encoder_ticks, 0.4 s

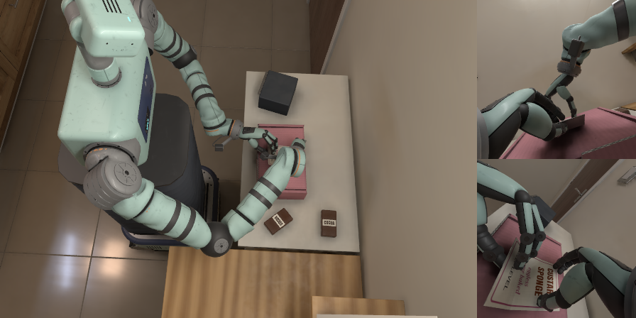R joints 48 27 -43 88 79 -75 9, 500 -22 88, 0 2 -100, 47 88 2, 50, tips 13 7 105, 18 71 106, 4 70 105. L joints 18 21 -59 111 110 61 -92, 427 -20 104, 63 -50 -60, -75 -18 -64, 6, tips 12 -29 104, 17 -45 105, 3 -49 104. Torso joints 307. Base. Camera 330 -521 1250, 0 38 -92, 100 2 1
2590,2356,1563,3052,2943,1194,2154,50,13,7,105,18,71,106,4,70,105,2253,2292,1376,3307,3295,2746,1006,6,12,-29,104,17,-45,105,3,-49,104,307,0,0,2048

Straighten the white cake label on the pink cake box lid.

2581,2355,1563,3049,2938,1204,2144,42,13,16,104,18,67,105,4,68,104,2237,2293,1370,3330,3283,2758,990,27,14,-16,104,17,-56,105,3,-56,105,307,0,0,2048
